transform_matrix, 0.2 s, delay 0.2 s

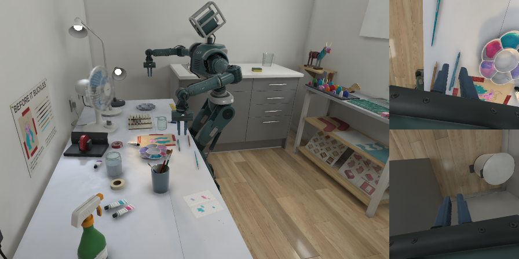R 420 -624 149, 1 -1 -100, 100 0 1, 12. L 331 598 108, 0 8 -100, 100 -10 0, 22. Base. Camera 558 1793 685, -22 -88 -42, -97 22 3
right matrix: 0.000 1.000 0.007 0.420 1.000 0.000 -0.008 -0.624 -0.008 0.007 -1.000 0.149; gripper: 0.012
left matrix: 0.098 0.995 0.003 0.331 0.992 -0.098 0.076 0.598 0.076 -0.005 -0.997 0.108; gripper: 0.022
base: 0.000 0.000 0.000

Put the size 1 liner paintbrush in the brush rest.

right matrix: 0.000 1.000 0.006 0.420 1.000 0.000 -0.008 -0.624 -0.008 0.006 -1.000 0.149
left matrix: 0.116 0.993 0.008 0.291 0.993 -0.116 -0.011 0.683 -0.010 0.009 -1.000 0.089
